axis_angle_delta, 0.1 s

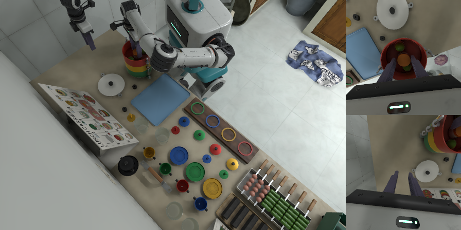R 540 -200 177, 0 0 -100, -20 98 0, 36. L 338 -75 153, 0 0 -100, 5 -100 0, 54. Base. Camera 568 676 1045, -23 -34 -91, -88 48 4

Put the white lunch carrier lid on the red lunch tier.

right position: 0.0 0.0 0.0
left position: 0.4 0.8 3.1; rotation: -0.09 -0.08 -0.99 1.0; gripper: 2.6
base: 0.0 0.0 0.0
